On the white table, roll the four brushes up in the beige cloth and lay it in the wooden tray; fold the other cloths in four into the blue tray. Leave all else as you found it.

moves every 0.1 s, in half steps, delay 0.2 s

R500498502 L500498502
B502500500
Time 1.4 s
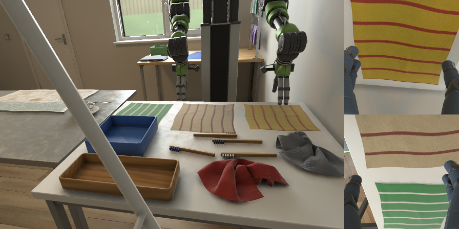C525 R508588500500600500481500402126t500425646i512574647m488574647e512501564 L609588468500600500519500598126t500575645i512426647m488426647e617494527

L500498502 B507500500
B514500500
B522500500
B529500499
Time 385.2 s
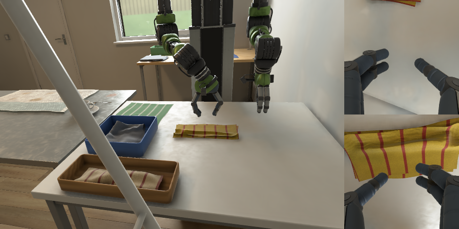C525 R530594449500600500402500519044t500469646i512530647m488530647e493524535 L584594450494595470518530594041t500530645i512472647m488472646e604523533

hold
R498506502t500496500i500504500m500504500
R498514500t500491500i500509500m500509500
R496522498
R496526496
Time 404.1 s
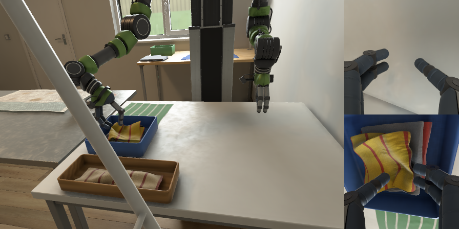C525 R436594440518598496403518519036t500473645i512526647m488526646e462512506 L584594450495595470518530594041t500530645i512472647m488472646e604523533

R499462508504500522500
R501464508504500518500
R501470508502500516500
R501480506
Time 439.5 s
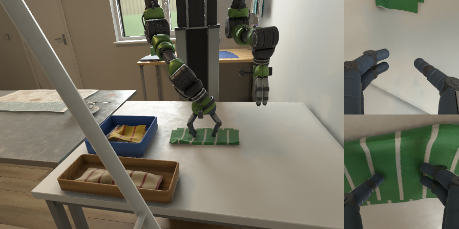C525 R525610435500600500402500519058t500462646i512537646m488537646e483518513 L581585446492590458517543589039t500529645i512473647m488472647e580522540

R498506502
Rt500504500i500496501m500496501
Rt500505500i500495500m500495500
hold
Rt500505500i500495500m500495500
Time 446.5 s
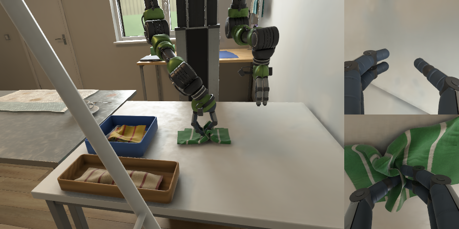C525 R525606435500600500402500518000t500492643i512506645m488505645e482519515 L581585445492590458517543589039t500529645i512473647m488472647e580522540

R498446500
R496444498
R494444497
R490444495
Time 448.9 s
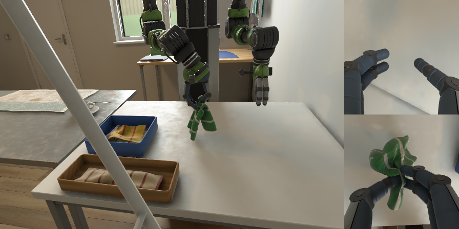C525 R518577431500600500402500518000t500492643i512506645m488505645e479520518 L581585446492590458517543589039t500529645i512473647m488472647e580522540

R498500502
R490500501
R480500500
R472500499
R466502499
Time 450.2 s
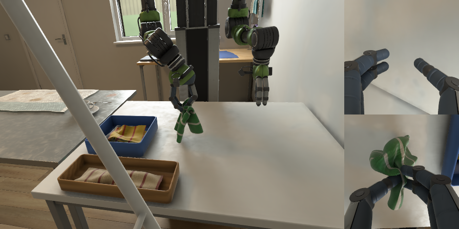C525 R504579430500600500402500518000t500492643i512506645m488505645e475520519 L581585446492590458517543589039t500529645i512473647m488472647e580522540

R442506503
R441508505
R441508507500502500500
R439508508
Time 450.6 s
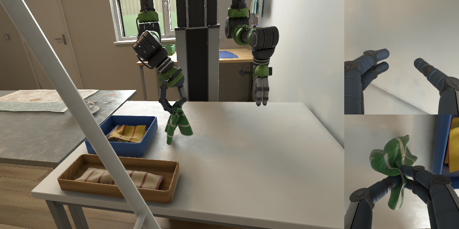C525 R494580430500600500402500518000t500492643i512506645m488505645e473521520 L581585446492590458517543589039t500529645i512473647m488472647e580522540

R439510510
R437510510
R437512512
R437512512
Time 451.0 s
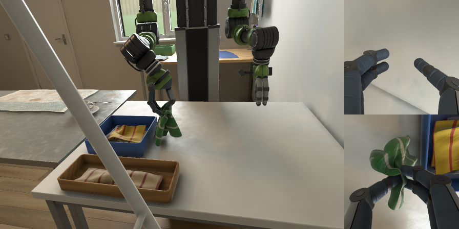C525 R484582431500600500402500519000t500492643i512506645m488505645e471521521 L581585446492590458517543589039t500529645i512473647m488472647e580522540

R439514512
R439514512
R439514512
R439514510
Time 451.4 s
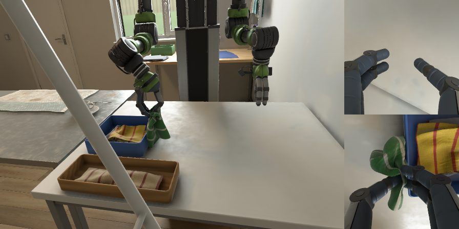C525 R473584433500600500402500519000t500492643i512506645m488505645e468521521 L581585446492590458517543589039t500529645i512473647m488472647e580522540

R441516511
R443518513
R445518513
R447518513
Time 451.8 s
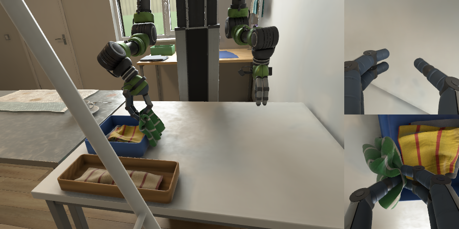C525 R462587435500600500402500519000t500492643i512506645m488505645e466521521 L581585446492590458517543589039t500529645i512473647m488472647e580522540

R449518511
R451520511
R453520510
R457520510
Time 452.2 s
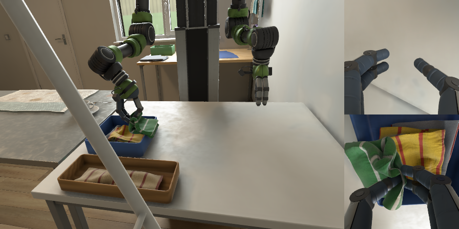C525 R453590436500600500402500519000t500492643i512506645m488505645e464520520 L581585446492590458517543589039t500529645i512473647m488472647e580522540

R461518508
R463518509
R465518509
R467516509
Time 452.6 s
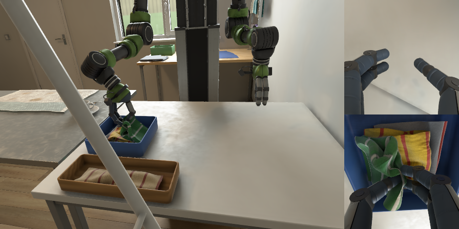C525 R446594438500600500402500519000t500492643i512506645m488505645e461520519 L581585446492590458517543589039t500529645i512473647m488472647e580522540

R473516508
R475512506
R486508505
hold
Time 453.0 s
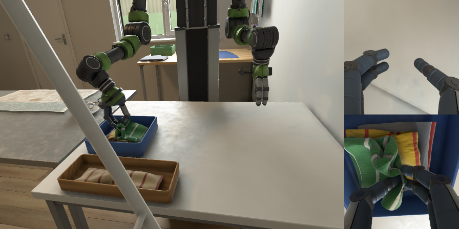C525 R440597439500600500402500519000t500492643i512506645m488505645e459519517 L581585446492590458517543589039t500529645i512473647m488472647e580522540

hold
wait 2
R498498502497500492500
R496498502496500482500
R494498503495500471500
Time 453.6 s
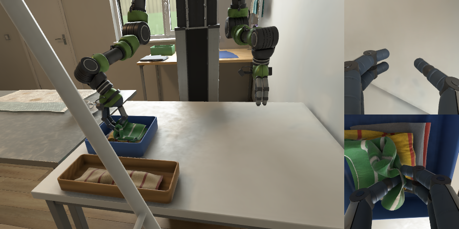C525 R439598439500600500402500519000t500492643i512506645m488505645e458519517 L581585446492590458517543589039t500529645i512473647m488472647e580522540

R494496501493498467500
R494496503493498463500
R494496501491500463500
R494496503493500465500
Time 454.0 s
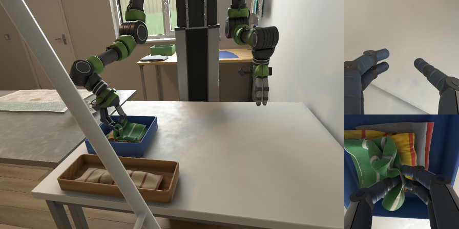C525 R438598439516599497403517518000t500492643i512506645m488505645e453517513 L581585446492590458517543589039t500529645i512473647m488472647e580522540

R496496502495500471500t500520489i500484492m500485492
R498494502t500512494i500492496m500493496
R502496502499500492500t500495500i500507500m500508500
R504494502t500483502i500517502m500519502
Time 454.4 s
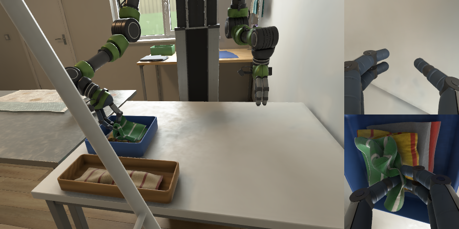C525 R438597439535593493408536517000t500492643i512506645m488505645e447513509 L581585446492590458517543589039t500529645i512473647m488472647e580522540

R506494501t500481503i500519502m500520502
R506494501t500486502i500514501
Ri500506500m500506500
R498496502500500504500t500499500
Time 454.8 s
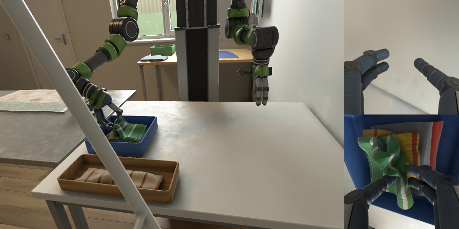C525 R438596439537593493409538517028t500477646i512522647m488522647e447513509 L581585446492590458517543589039t500529645i512473647m488472647e580522540

R492494503501500510500
R486490505503500514500
R483486506502500518500
R481482506504500520500
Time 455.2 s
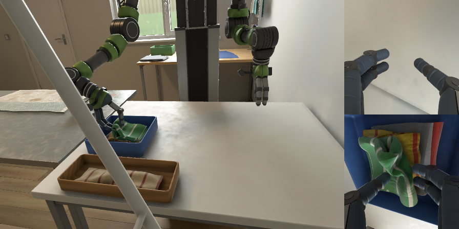C525 R437596439534594493408535517034t500474646i512525647m488525647e448514510 L581585446492590458517543589039t500529645i512473647m488472647e580522540

R483478506504500522500
R486470505504500524500
R487466505504500524500
R490460503504500522500
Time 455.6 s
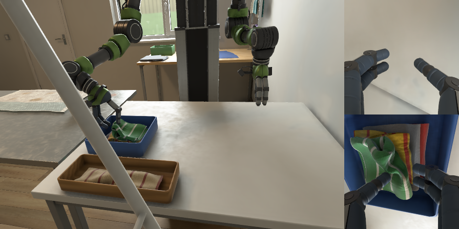C525 R434593440522597495404523518034t500474646i512525647m488525647e452517514 L581585446492590458517543589039t500529645i512473647m488472647e580522540

R492458503504500520500
R496458504504500518500
R498464504502500516500
R500476504
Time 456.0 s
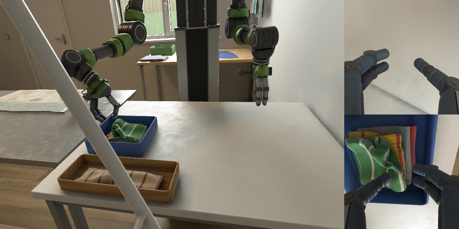C525 R431587440509600498402510518034t500474646i512525647m488525647e455518517 L581585446492590458517543589039t500529645i512473647m488472647e580522540

hold
hold
hold
R509498495t500505500i500496500m500496500
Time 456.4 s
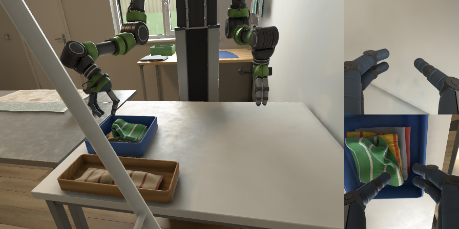C525 R431583441504600499402504518034t500474646i512525647m488525647e456519518 L581585446492590458517543589039t500529645i512473647m488472647e580522540

R517500490502500502500t500506500i500495500m500495500
R526500482t500506500i500495500m500495500
R530502479t500506500i500495500m500495500
R532502475500500502500t500506500i500495500m500495500
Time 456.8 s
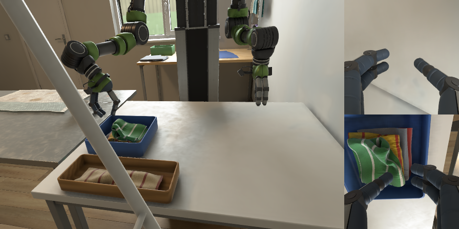C525 R433583439503600499402503518025t500479646i512521647m488521647e457519517 L581585446492590458517543589039t500529645i512473647m488472647e580522540

R534506475500500504500t500506500i500495500m500495500
R534508475502502504500t500506500i500495500m500495500
R534510477t500506500i500495500m500495500
R532512479t500506500i500495500m500495500
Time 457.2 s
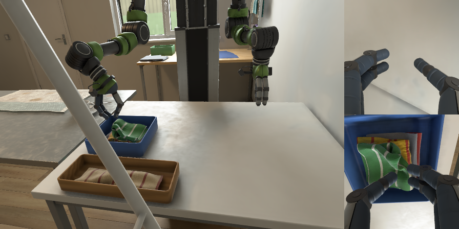C525 R439584435501600500402501518012t500486646i512515647m488515647e458518515 L581585446492590458517543589039t500529645i512473647m488472647e580522540

R530518483500500502500t500506500i500495500m500495500
R526524484t500505500i500495500m500495500
R521528488i500495500m500495500
R517528492i500495500m500495500
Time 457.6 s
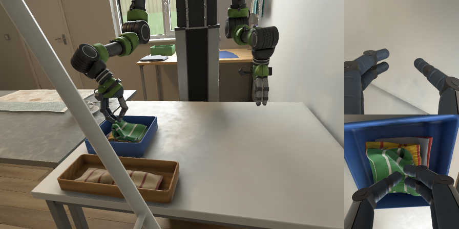C525 R444587431500600501402500519000t500493646i512510647m488510647e459518513 L581585446492590458517543589039t500529645i512473647m488472647e580522540

R513524495t500504498i500497499m500497499
R502516498t500510495i500493497m500493497
R490508503t500515492i500489495m500489495
R479504506t500524485i500482490m500482490
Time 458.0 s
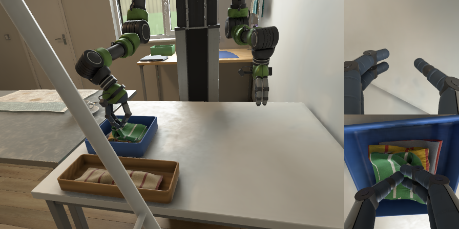C525 R446592429500600501402500519000t500497645i512506646m488505646e459517511 L581585446492590458517543589039t500529645i512473647m488472647e580522540

R473504508t500522486i500483491
R471506507
R471508507t500519488
R469512507
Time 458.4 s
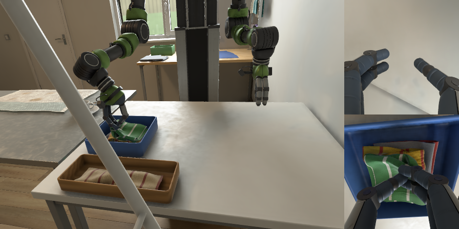C525 R442593430500600500402500519000t500501643i512504645m488503645e458517511 L581585446492590458517543589039t500529645i512473647m488472647e580522540

R471516507
R473520506
R477524506
R483526506
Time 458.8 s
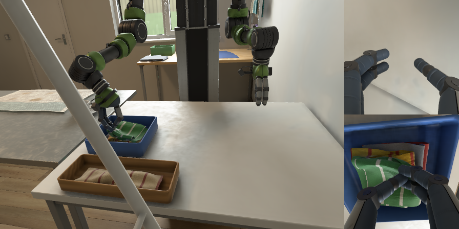C525 R437595431500600500402500519000t500502643i512504645m488503645e456516509 L581585446492590458517543589039t500529645i512473647m488472647e580522540

R489526505
R494524503
R496520502
hold
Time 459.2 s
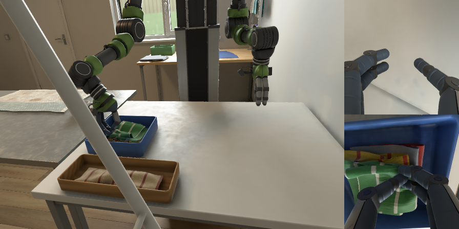C525 R435600432500600500402500519000t500502642i512504645m488503645e454514507 L581585446492590458517543589039t500529645i512473647m488472647e580522540

R500504502
hold
hold
hold
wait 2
